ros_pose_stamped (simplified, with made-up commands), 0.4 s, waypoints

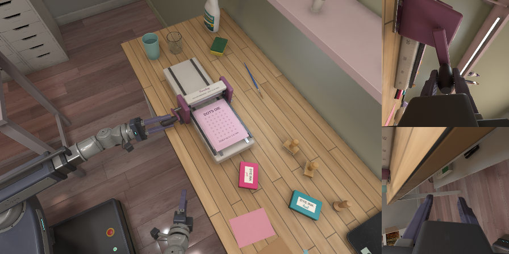R 667 -64 844, 41 72 -56, -22 -52 -83, 44. L 723 181 1009, 97 -20 13, -2 46 89, 26. Camera 639 -226 1730, 18 43 -89, 91 -42 -2
right_pose: {position: {x: 0.6666, y: -0.0640, z: 0.8441}, orientation: {x: -0.861, y: 0.197, z: -0.138, w: 0.448}}
right_gripper: {position: 0.0440}
left_pose: {position: {x: 0.7231, y: 0.1810, z: 1.0086}, orientation: {x: 0.402, y: 0.524, z: 0.326, w: 0.677}}
left_gripper: {position: 0.0258}

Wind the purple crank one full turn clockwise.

right_pose: {position: {x: 0.6669, y: -0.0638, z: 0.8438}, orientation: {x: -0.861, y: 0.197, z: -0.137, w: 0.448}}
left_pose: {position: {x: 0.7233, y: 0.1741, z: 0.9653}, orientation: {x: 0.602, y: 0.397, z: 0.487, w: 0.492}}
left_gripper: {position: 0.0217}
